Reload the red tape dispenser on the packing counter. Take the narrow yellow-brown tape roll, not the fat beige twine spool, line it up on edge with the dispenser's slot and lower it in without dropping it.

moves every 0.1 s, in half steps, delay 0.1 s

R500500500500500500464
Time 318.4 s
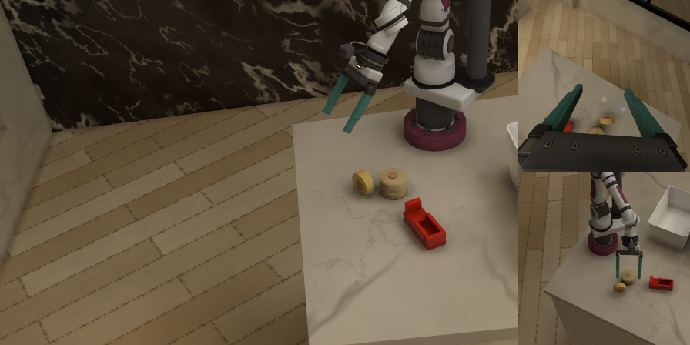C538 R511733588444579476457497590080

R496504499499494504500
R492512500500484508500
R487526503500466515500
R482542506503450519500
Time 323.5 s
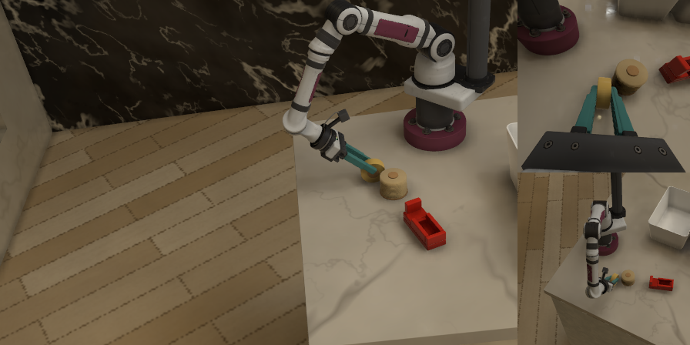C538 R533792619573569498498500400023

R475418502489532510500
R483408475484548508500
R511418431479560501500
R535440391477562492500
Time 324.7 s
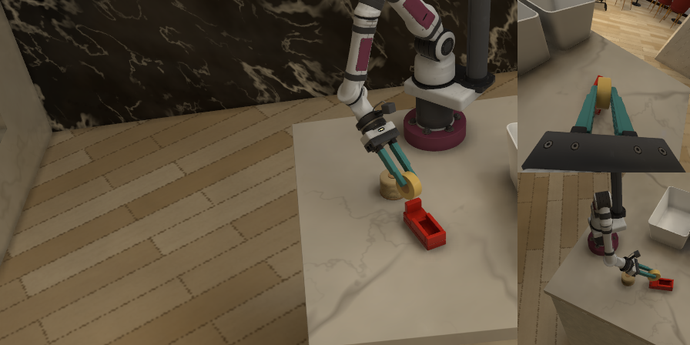C538 R551771570538559429414494449023

R527528459509526496500
R512518478504514499500
R504508491
hold
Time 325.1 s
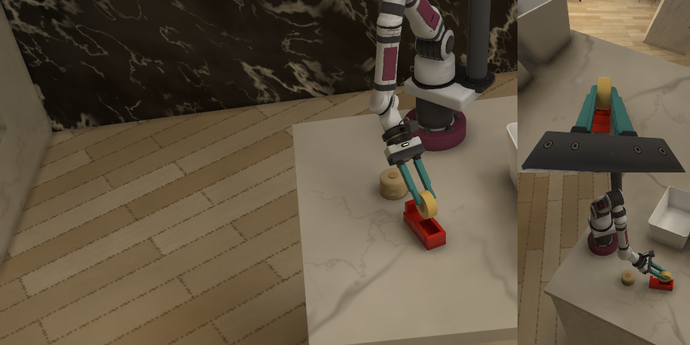C538 R557777560525563426405500468023

hold
hold
R500516498
R501532496
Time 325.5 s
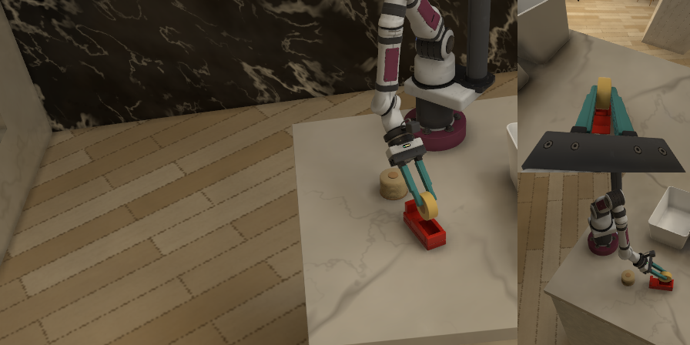C538 R557778560524563426405500469023

R500540498
R500540500
R500536500
R500528500
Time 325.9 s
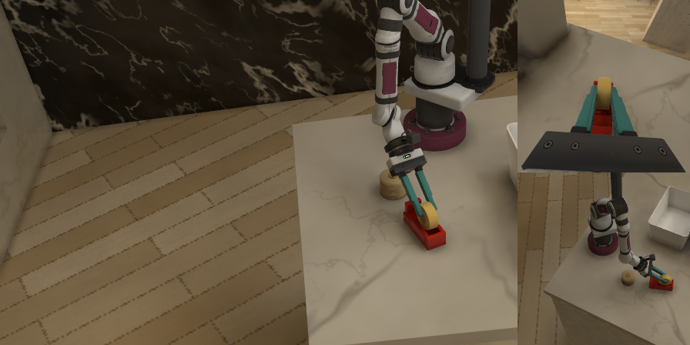C538 R557786559524563426405500469023

R500520500
R500512500
R500506500
hold
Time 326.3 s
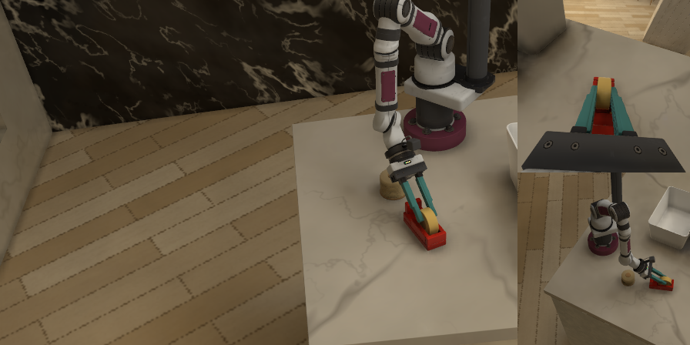C538 R557789559524563426405500469023

hold
R500504500502500499537
hold
hold
hold
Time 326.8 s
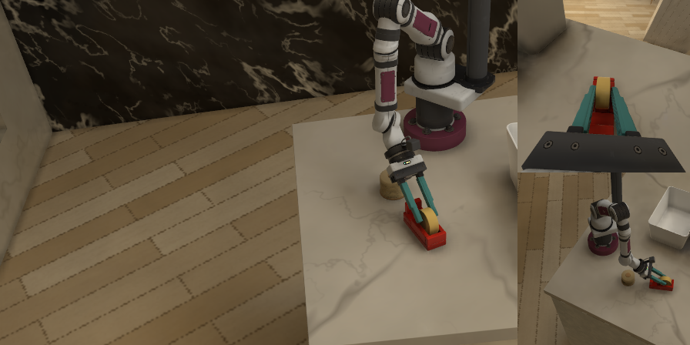C538 R557789559524563426405500469043

hold
hold
R499492506
R497480514
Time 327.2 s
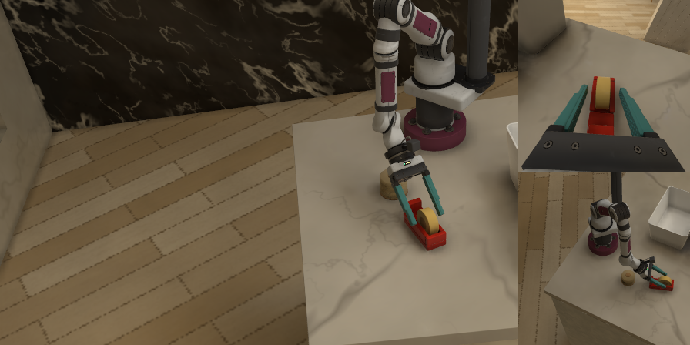C538 R557789559525563426405500469060

R491460527
R486438540
R484426549
R483424553
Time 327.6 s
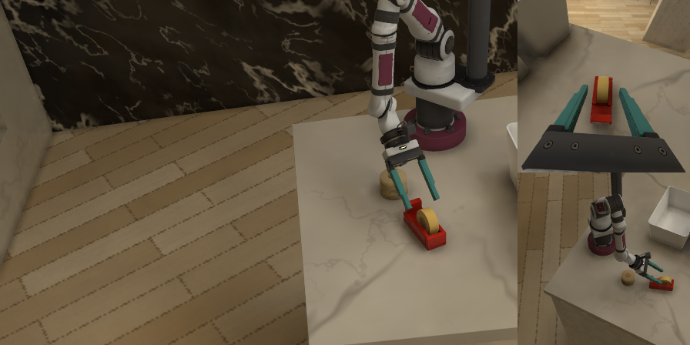C538 R555780566524563426405500469060

R484436548
R487454534
R493476519
R498490508
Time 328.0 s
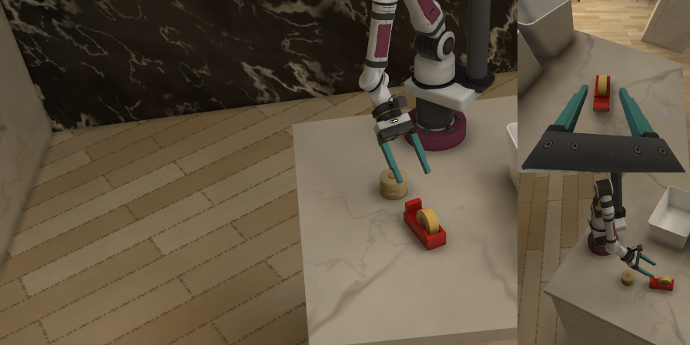C538 R552768574524563426405500469060

hold
hold
hold
hold
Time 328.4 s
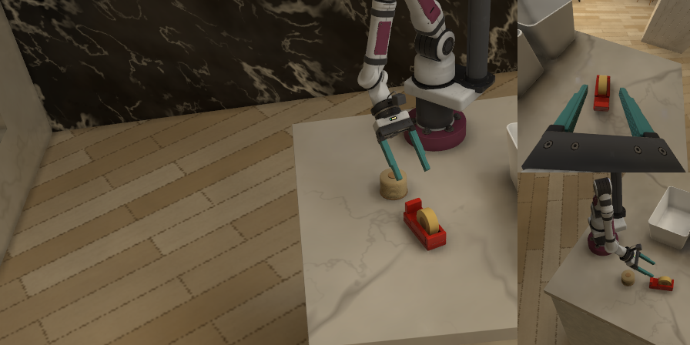C538 R552767575524563426405500469060

hold
hold
hold
hold
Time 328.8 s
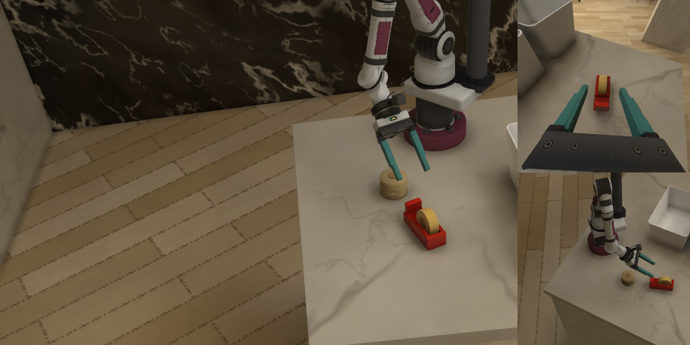C538 R552767575524563426405500469060

done
